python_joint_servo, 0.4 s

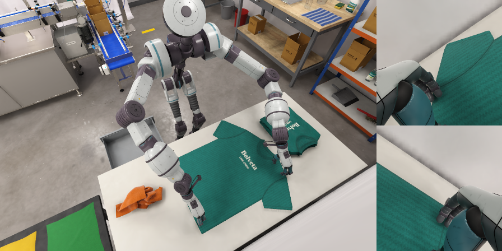R joints -59 142 42 71 76 -22 54, 915 -356 831, 0 0 -100, 100 0 0, 60, tips 22 18 153, 30 98 155, 6 98 154. L joints 83 38 -67 75 43 -57 41, 911 247 828, -1 0 -100, -100 -1 1, 60, tips 22 -18 153, 30 -98 154, 6 -99 154. Torso joints 477. Base. Camera 1179 -477 2094, -54 23 -81, 44 89 -5
right.servo_j([-1.027, 2.486, 0.735, 1.240, 1.327, -0.386, 0.940])
right.gripper.move(0.060)
right.move_thumb(0.022, 0.018, 0.153)
right.move_index(0.030, 0.098, 0.155)
right.move_middle(0.006, 0.098, 0.154)
left.servo_j([1.445, 0.661, -1.175, 1.310, 0.754, -0.999, 0.716])
left.gripper.move(0.060)
left.move_thumb(0.022, -0.018, 0.153)
left.move_index(0.030, -0.098, 0.154)
left.move_middle(0.006, -0.099, 0.154)
torso.move(0.477)
base.move(0.000, 0.000, 0.000)

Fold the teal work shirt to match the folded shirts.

right.servo_j([-1.036, 2.489, 0.735, 1.233, 1.322, -0.381, 0.945])
left.servo_j([1.440, 0.659, -1.175, 1.306, 0.750, -0.993, 0.717])
left.gripper.move(0.061)
left.move_thumb(0.022, -0.017, 0.153)
left.move_middle(0.006, -0.098, 0.154)
